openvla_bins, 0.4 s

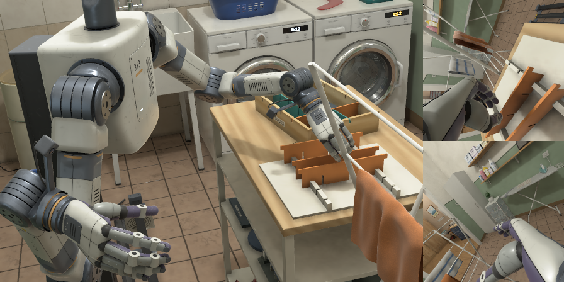R -83 133 885, 96 9 27, 22 38 -90, 96, tips 15 -12 123, 21 106 124, 4 106 125, -13 107 122, -28 104 102. L 340 33 1590, 56 71 43, -11 -45 89, 17, tips 15 -31 124, 21 -63 125, 4 -63 125, -13 -63 122, -28 -66 109. Base. Camera 851, -8 -89 -44

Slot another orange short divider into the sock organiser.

128 128 128 128 128 128 255 128 128 128 128 128 128 128 128 128 128 128 128 128 128 128 129 142 135 128 128 128 46 128 128 128 128 128 128 128 128 128 128 128 128 128 128 128 128 128 128
